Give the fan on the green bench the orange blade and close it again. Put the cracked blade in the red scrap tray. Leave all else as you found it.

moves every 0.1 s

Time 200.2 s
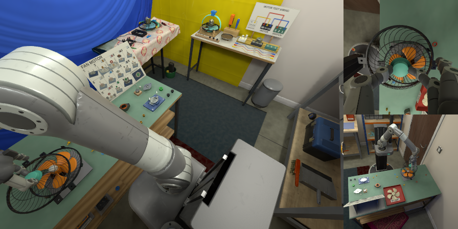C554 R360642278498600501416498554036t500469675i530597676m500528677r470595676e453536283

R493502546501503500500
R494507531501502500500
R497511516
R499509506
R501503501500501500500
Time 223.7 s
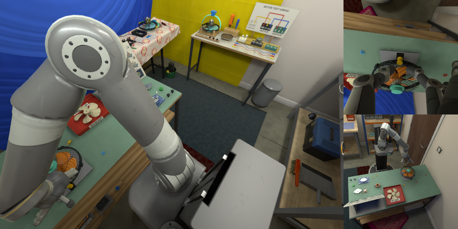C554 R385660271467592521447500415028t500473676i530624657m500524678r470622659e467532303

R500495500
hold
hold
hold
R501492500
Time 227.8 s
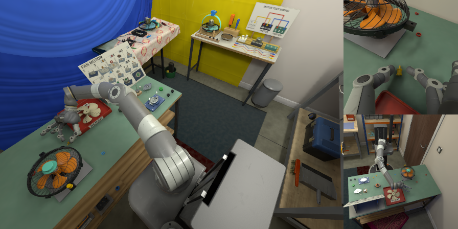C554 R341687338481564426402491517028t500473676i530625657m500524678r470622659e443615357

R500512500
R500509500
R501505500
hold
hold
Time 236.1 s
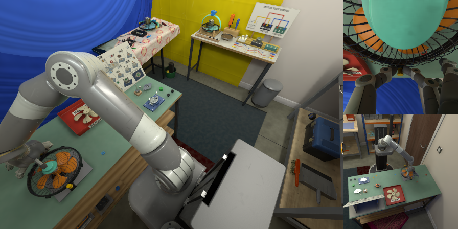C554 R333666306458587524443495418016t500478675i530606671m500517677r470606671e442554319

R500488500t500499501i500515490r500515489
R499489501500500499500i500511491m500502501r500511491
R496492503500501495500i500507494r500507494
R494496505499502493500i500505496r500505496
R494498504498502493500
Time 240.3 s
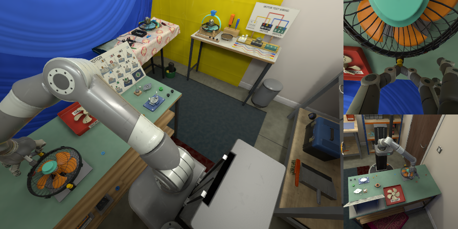C554 R329663308468592524441500419000t500489675i530599674m500506677r470599674e437558319

R501506499t500511494i500506497m500481489r500505497
R501504499t500496499i500518490m500502498r500516490
R501503500t500486501i500518489m500517501r500516490
R501502500t500485502i500516489m500518502r500516489
R501500501t500484503i500510492r500512491
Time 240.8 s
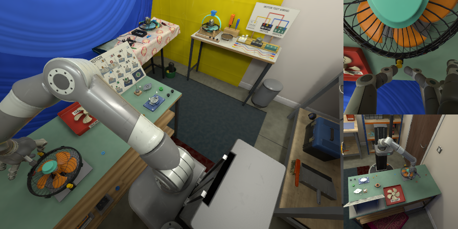C554 R330664308468592523441500419019t500478675i530619662m500521678r470618662e437559319

R500498501t500488502i500507494r500509493
Rt500496500
R500498500t500501500
R500495501t500502500
R500492501e502499502
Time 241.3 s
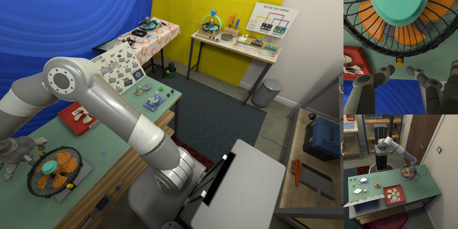C554 R330662308468592523441500419028t500473676i530624657m500524678r470625657e438558319

R500490500e502499502
R500492500
R500495500
hold
hold
hold
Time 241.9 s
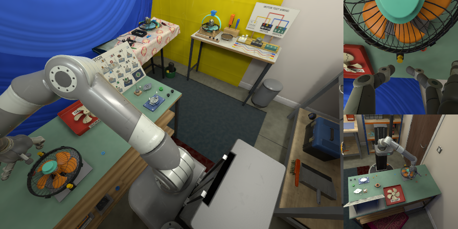C554 R330659308468592523441500419028t500473676i530624657m500524678r470625657e439557319

R502492499t500492500m500509500
R505483496500500499500t500489500m500511500
R514474491499500498500
R522469486497500496500m500505500
R528466482496500495500
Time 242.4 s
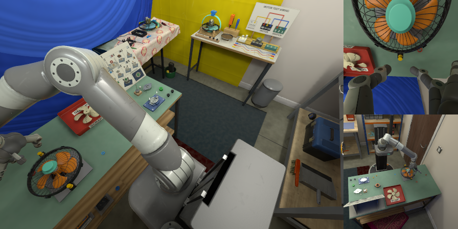C554 R337647303472594520441500419049t500463676i530624657m500535678r470625657e444551317

R531467480496500494500
R532468479496500494500e522482495
R532468479496501494500e522483495
R533468480496501494500e522483492
R533468479496500493500
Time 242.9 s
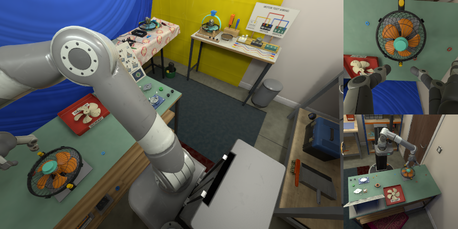C554 R355629292481597514441500419050t500462676i530624657m500535678r470625657e458540314

R532470479496500493500
R529476481496500494500
R521490486497500496500
R512502492498500497500
R505505497
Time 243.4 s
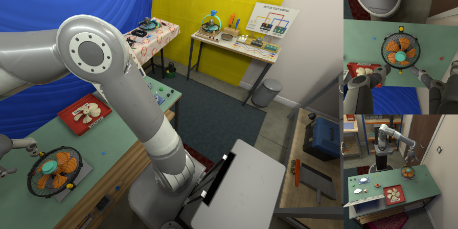C554 R366622284488599509441500419050t500462676i530624657m500535678r470625657e466535309

hold
hold
R500500500
hold
hold
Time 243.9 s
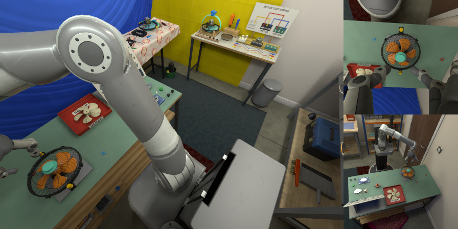C554 R366623284489599509441500419050t500462676i530624657m500535678r470625657e466535309

hold
hold
hold
hold
hold
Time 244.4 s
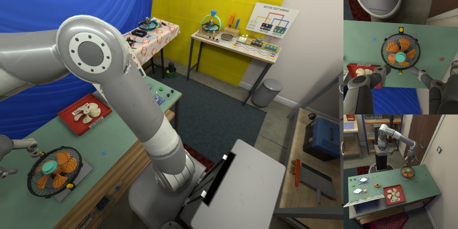C554 R366623284489599509441500419050t500462676i530624657m500535678r470625657e466535310

hold
hold
hold
hold
hold
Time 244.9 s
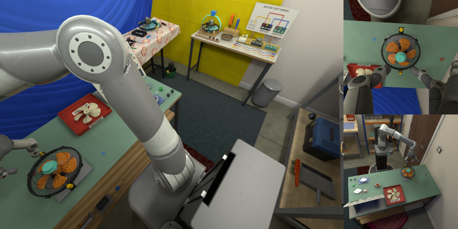C554 R366623284489599509441500419050t500462676i530624657m500535678r470625657e466535310

done
